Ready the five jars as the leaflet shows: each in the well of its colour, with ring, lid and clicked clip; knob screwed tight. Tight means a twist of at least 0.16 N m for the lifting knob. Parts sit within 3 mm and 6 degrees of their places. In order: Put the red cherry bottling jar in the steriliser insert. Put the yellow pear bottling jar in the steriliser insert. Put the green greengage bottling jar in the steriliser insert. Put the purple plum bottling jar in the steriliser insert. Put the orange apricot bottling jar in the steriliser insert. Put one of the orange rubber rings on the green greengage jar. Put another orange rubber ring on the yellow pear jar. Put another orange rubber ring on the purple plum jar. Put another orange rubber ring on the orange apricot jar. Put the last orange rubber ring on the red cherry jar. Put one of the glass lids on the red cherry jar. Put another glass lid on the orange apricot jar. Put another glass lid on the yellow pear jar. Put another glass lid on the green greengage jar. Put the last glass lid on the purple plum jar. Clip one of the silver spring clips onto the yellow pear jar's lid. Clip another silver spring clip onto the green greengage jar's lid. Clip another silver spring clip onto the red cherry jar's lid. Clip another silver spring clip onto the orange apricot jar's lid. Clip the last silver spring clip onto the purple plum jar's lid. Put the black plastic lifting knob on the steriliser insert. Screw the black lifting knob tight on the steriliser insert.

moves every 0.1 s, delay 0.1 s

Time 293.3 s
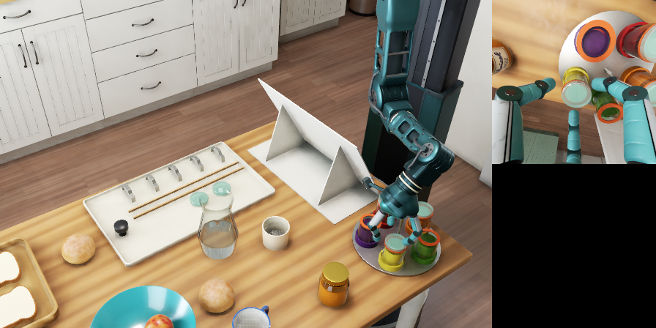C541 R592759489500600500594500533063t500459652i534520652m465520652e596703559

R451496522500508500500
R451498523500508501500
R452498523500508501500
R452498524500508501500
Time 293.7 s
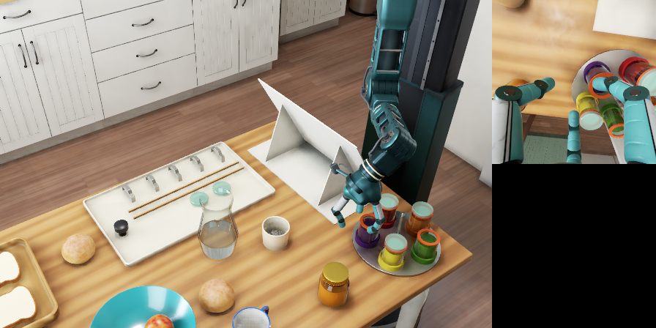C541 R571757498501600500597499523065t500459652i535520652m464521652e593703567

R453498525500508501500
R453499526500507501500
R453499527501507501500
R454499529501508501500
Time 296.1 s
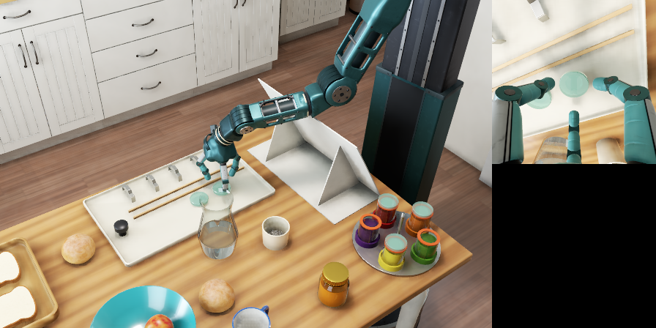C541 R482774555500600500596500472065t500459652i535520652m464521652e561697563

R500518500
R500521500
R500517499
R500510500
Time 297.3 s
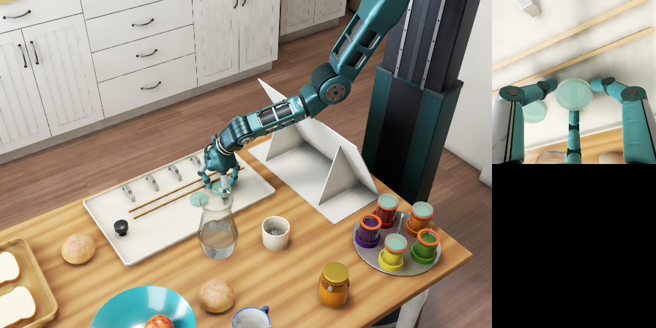C541 R482783555500600500596500472056t500464652i532518652m468518652e557695562

R500498500t500512497i484491495m516491495
R500488499t500522492i473485488m526485488
R502476496t500523491i472484486m528484486
R506465488501498500500t500518493i477487490m522487490
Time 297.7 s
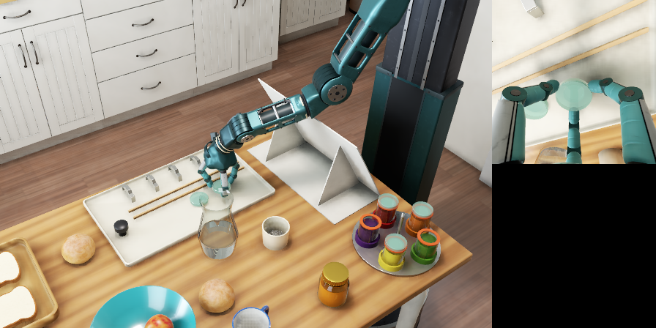C541 R482781555500600500596500472050t500467652i529517652m471516652e558695562

R512459479501496500500t500514495i482489492m518489492
R520458474500494500500t500512496i484491494m516491494
R527462472500492499500t500511497i486492495m514492495
R534471472500491499500t500510497i487492495m513492495
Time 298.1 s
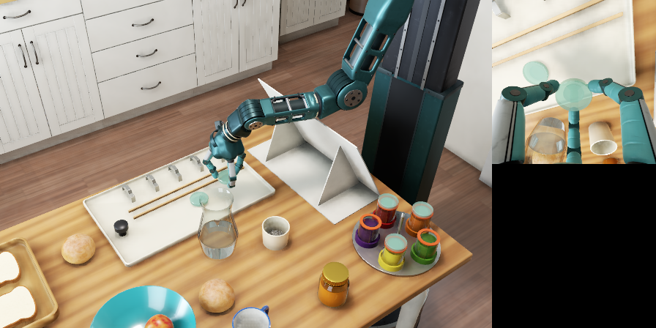C541 R487764547499600500597501477050t500466652i528516652m471516652e568699562

R540479472500491499500m513492496
R545487472499491499500i488493496m512493496
R546492471499490499500
R547496471500490499500t500510497i489493496
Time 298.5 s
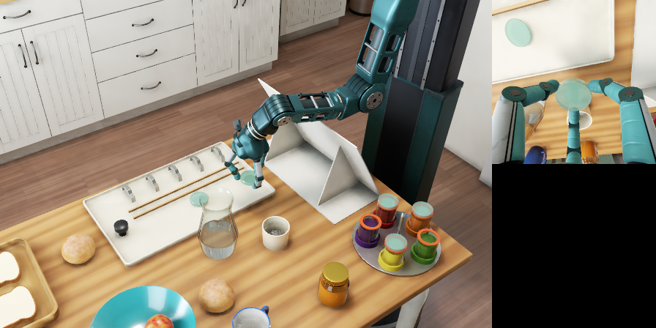C541 R506754534499600500600501492050t500466652i529517652m471517652e581702563

R547498471500490499500m511493496
R547500472500490499500t500509497m511493496
R547500472500490499500i489493496m511493496
R547499471499490499500i489493496m511493496
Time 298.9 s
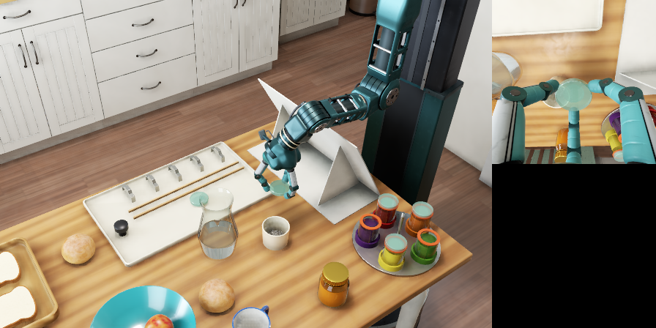C541 R527753523500600501600500507050t500466652i529517652m471517652e591703568

R547499471499490499500
R547500471500490499500t500510497i488492496m512492496
R547500472500490500500t500511497m512492496
R548500472499490499500i488492495m512492495
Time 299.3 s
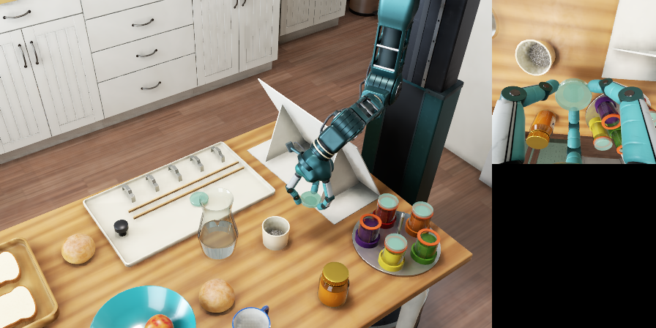C541 R547753511499600501598500521050t500466652i529516652m471517652e595703572

R549500473499490499500m512492496
R549500475500490499500t500510497i488492496m512492496
R550501476500490499500i489492496m512492496
R551501477500490499500i489493496m512492496
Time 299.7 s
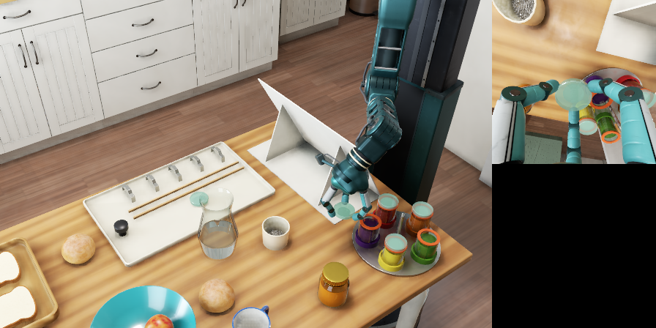C541 R568752501499600500594501535050t500466652i528516652m471517652e594703572

R551501479500490499500i489492496m512491496
R552501479500490499500i489492496m512491496
R552502480500490499500i489492496m512491495
R553503483500490499500i489492496m512491495
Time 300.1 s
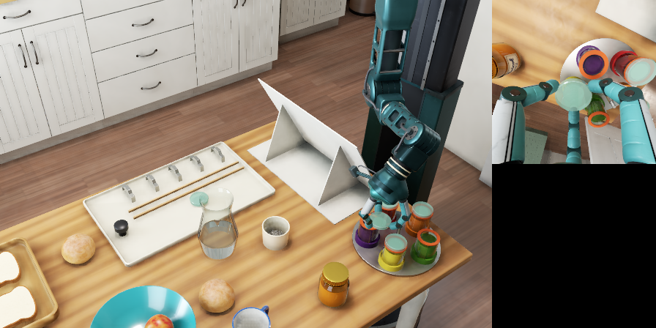C541 R587753493499600500588501547050t500466652i528516652m471517652e594703566

R553506487500490499500i489492496m511491495
R551510495500490499500i489492496m511491496
R547513504499490499500i489492496m511491496
R537513508499492499500t500511497i488492496m512491496
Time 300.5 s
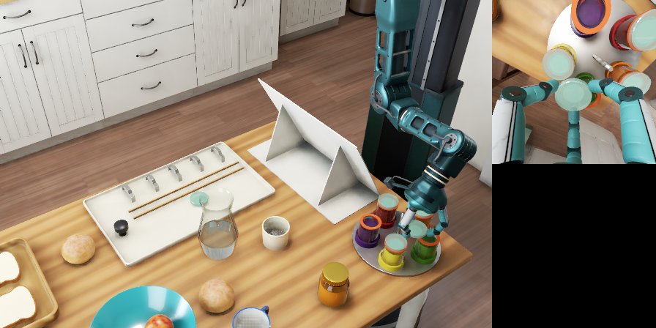C541 R609755489499600501580500560050t500466652i528516652m471517652e597703560

R525511509500495499500i488492496m512491496
R512506505i489492496m512490496
R504502502500499499500i489492496m512490495
Rt500510497i489492496m511491495
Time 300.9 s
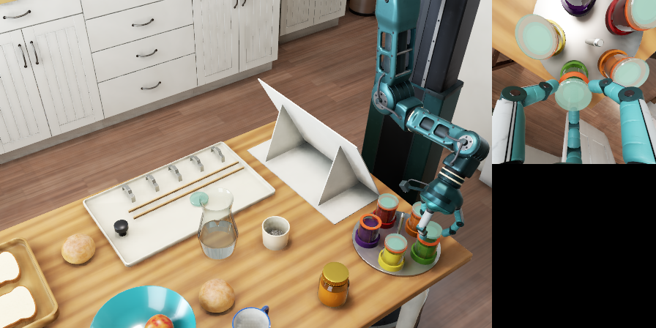C541 R621760492500600500575501566050t500466652i528516652m471517652e599703560

Ri490492496m511491495
R499501500i490492496m510491496
R500507500i489492496m511490496
R500514500t500511497i489492496m511490496
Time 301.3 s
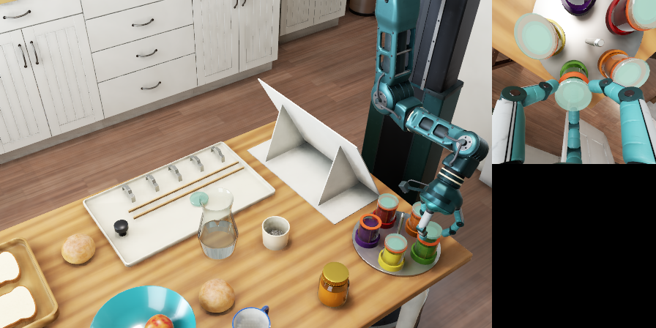C541 R621760492500600500575500566050t500466652i528516652m471517652e599703560

R500515500i489492496m512490496
R500513500i489492496m511490496
R500507500i489492496m511490496
Rt500510497i489492496m511490496
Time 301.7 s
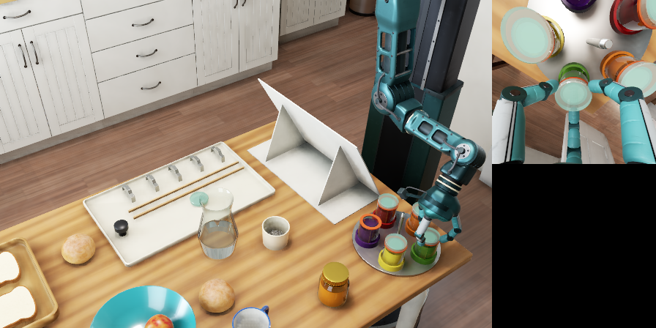C541 R621766492500600500575500566050t500466652i528516652m471517652e599703560

Ri490492496m510490496
Ri490492496m510490496
Rt500508498i492494497m508492497
Rt500503499i497498499m503497499
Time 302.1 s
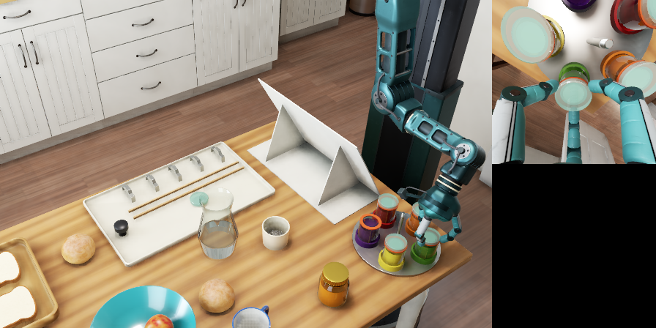C541 R621766492500600500575500566050t500466652i528516652m471517652e599703560

R500501501t500499500i500500501m499500500
R500500501t500499500i501500500m499501500
R499498500t500498500i501501500m499501500
R498488500t500498500i502501500m498501500
R495476500500501500500t500495500i505503500m495503500
R483469501500503500500t500496500
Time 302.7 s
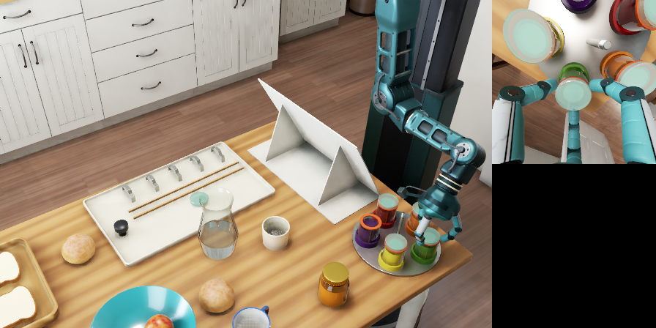C541 R621764492500600500575500566055t500463652i530518652m469518652e599703560

R469468503500504500500
R457476506501505500500i502501500
R450486509501506500500
R447494511500507501500
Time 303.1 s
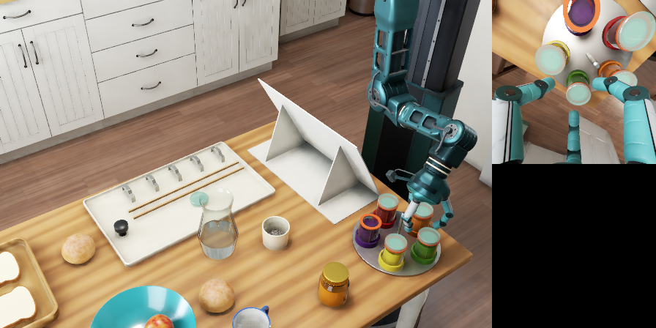C541 R609751493501600500578499562065t500459652i535520652m465520652e596703564

R447498511500507501500
R447500512500506501500
R447500512500506501500
R447501513500506501500
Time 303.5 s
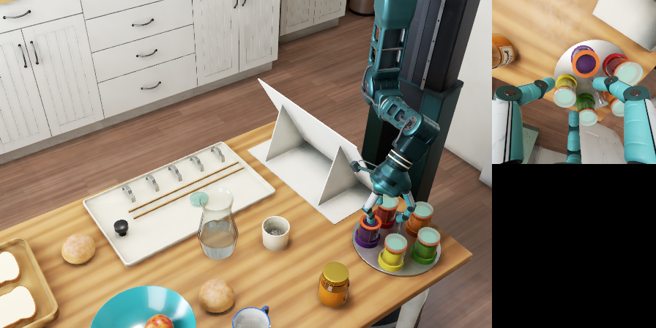C541 R589750497501600500583499555065t500459652i535520652m464521652e593703571

R447501514499507501500
R448501517500507501500
R449501519500506501500
R450502520500506501500
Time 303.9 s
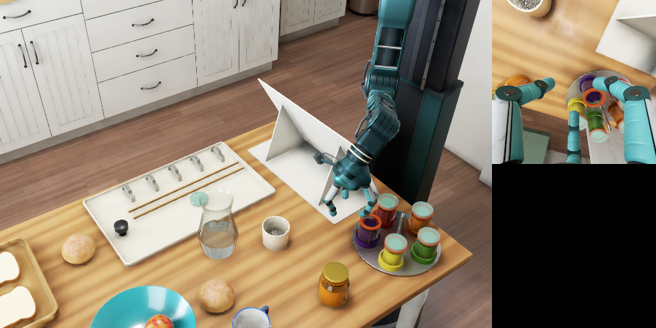C541 R564750503501600500589499546065t500459652i535520652m464521652e595703575

R450503521500506501500
R450502521500506501500
R449502521500506501500
R449502521500507501500
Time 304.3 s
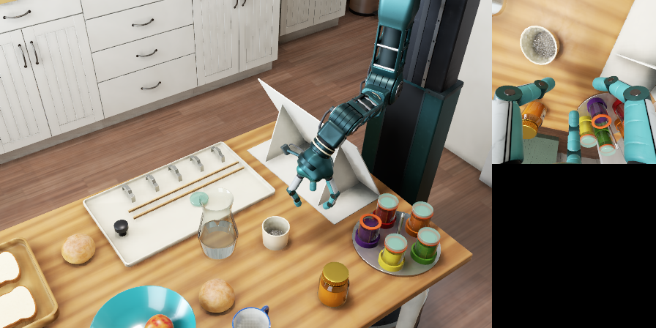C541 R545751511501600500592499539065t500459652i535520652m464521652e595703572

R450502521500507501500
R450502522501506501500
R450503522501506501500
R449503521500506501500
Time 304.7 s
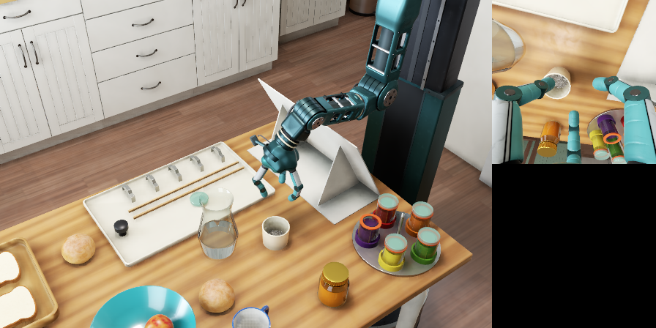C541 R521752521501600500596499529065t500459652i535520652m464521652e589703566

R449503521500506501500
R450504521500506501500
R451506522500507501500
R451508521500507501500
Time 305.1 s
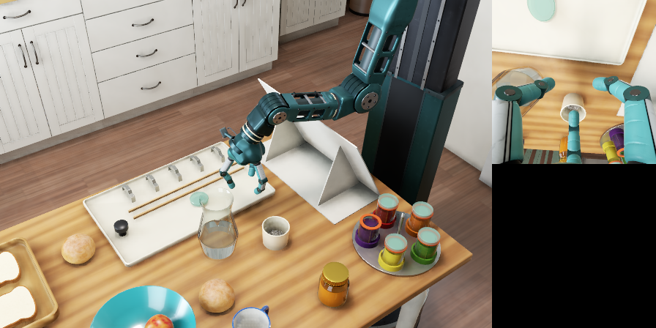C541 R499753530501600500598499520065t500459652i535520652m464521652e575701561

R451509521501506501500
R452509521501505501500
R455508520500505501500
R464506515500505501500
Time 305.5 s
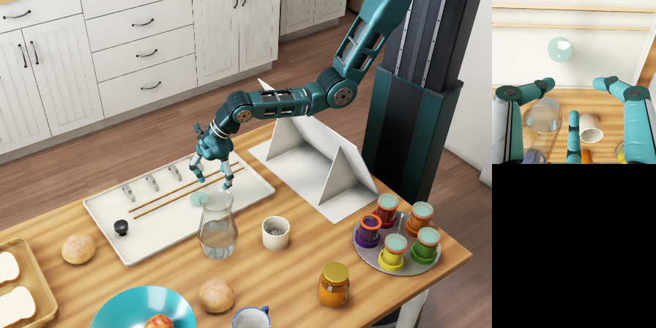C541 R478757539501600500599499511065t500459652i535520652m464521652e558695559

R475505510
R488502505
R497500501500501501500
hold
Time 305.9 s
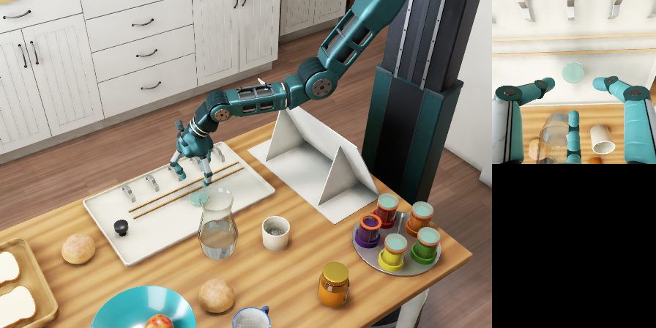C541 R466759543501600500600499507065t500459652i535520652m464521652e547689559

hold
R500501500
R499506500e500505500
R499513500e500513500
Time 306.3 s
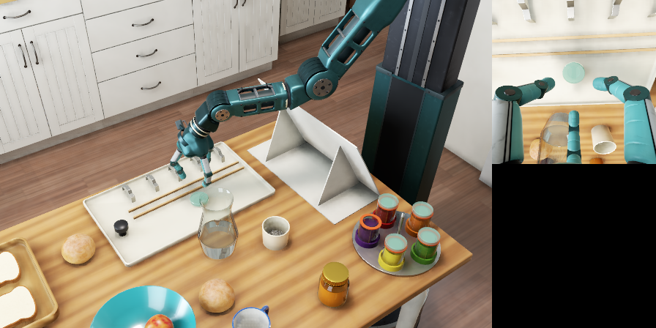C541 R466759543500600500600500506065t500459652i535520652m464521652e547689559

R500520500e500520500
R500522500e500522500
R500520500e501522500
R500513500e501516500
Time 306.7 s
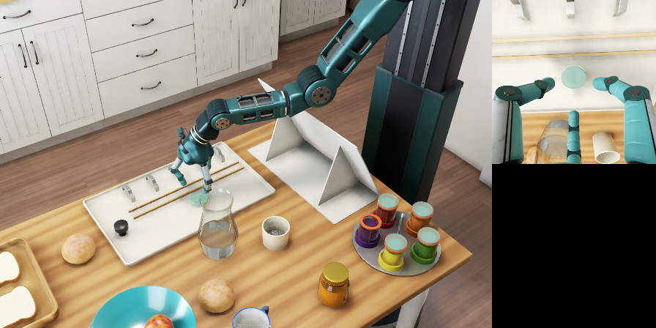C541 R466766543500600500600500506065t500459652i535520652m464521652e547696559

hold
R500501500
hold
hold
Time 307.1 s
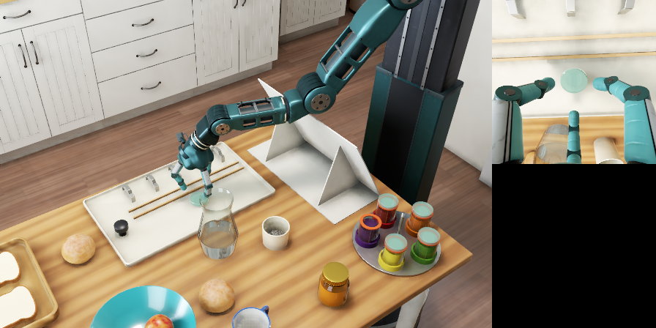C541 R466770543500600500600500506065t500459652i535520652m464521652e547700559

hold
R500507500
R500515500
R499521500500499500500
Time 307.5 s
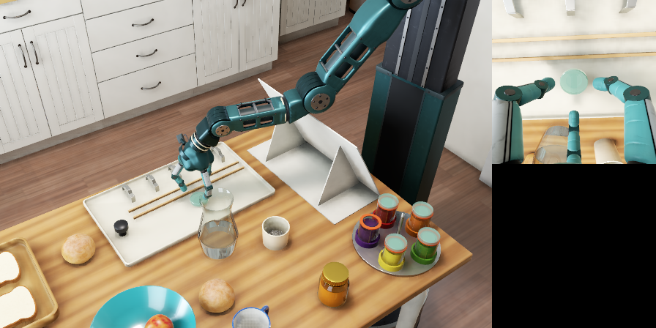C541 R466772543500600500600500506065t500459652i535520652m464521652e547700559

R499524500
R500521500
R500515500
R500508500
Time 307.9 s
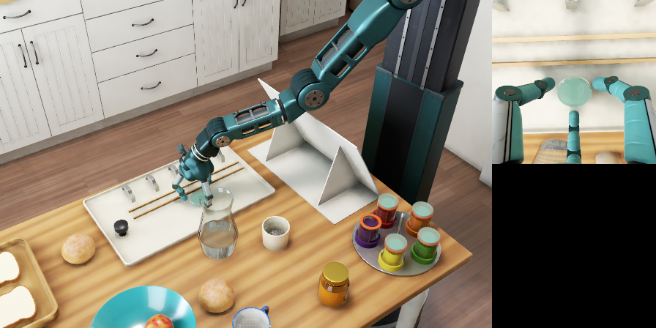C541 R466781543501600500600499507065t500459652i535520652m464521652e543697558

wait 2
Rt500502500i498499500m502499500
R500501500t500504500i496498500m504498500
Rt500504500
Rt500504500i496498500m504498500
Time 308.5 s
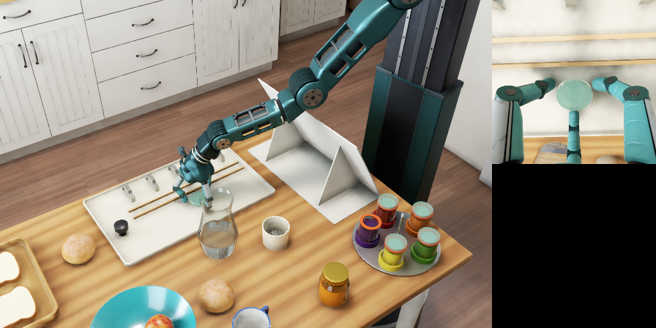C541 R466783543500600500600500507062t500461652i534520652m466520652e541696557

Rt500504500i496498500m504498500
R500498500i496498499m504498499
R500490498t500511497i485491495m515491495
R501480495500499500500t500519493i476486490m524486490
